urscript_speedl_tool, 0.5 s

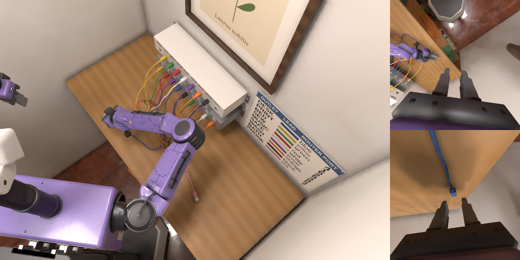R -393 1174 594, -58 68 45, -62 0 -79, 33. L -558 798 452, 2 99 17, -99 0 13, 27. Base. Camera 1220, 1 91 40, 100 -1 0

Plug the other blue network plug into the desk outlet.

speedl(in_tool([0.032, 0.000, 0.029, 0.00, 0.00, 0.00]), a=5) # right
rq_move(166) # right
speedl(in_tool([0.000, 0.000, 0.000, 0.00, 0.00, 0.00]), a=5) # left
rq_move(182) # left
set_base([0.000, 0.000, 0.000])
